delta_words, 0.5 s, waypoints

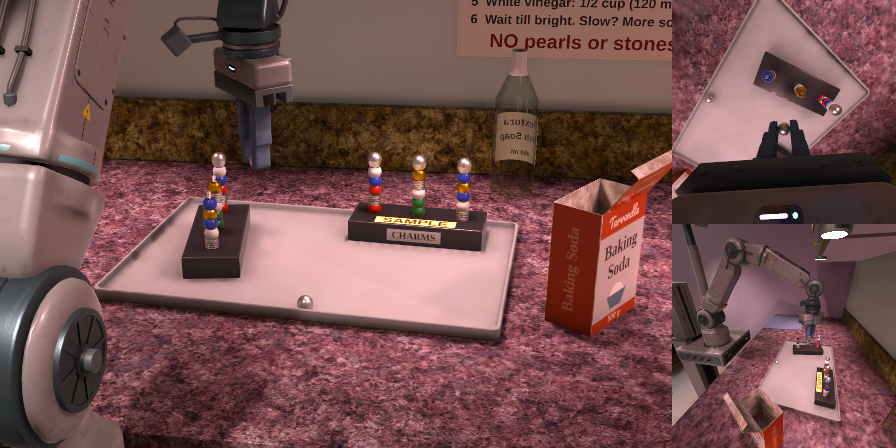R -99 365 1086, 0 100 0, -51 0 86, 16. Base. Camera 494, 0 39 92, 100 1 0

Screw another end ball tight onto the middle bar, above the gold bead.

R left 52 up 11 away 4 ccw 21 close 6 B500500500
